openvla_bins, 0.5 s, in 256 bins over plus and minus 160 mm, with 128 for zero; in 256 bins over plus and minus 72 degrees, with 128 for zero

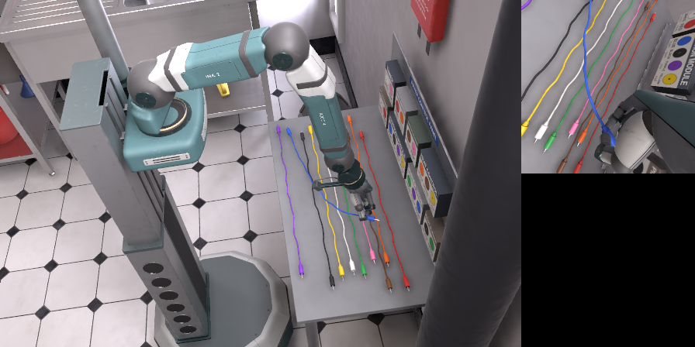R 297 128 1458, 30 95 13, 45 -26 86, 2, tips 18 34 106, 19 57 108, 7 45 63. Camera 1359, -13 -63 -76

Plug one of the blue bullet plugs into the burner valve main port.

196 109 137 113 92 107 0 128 129 128 128 127 127 128 128 128
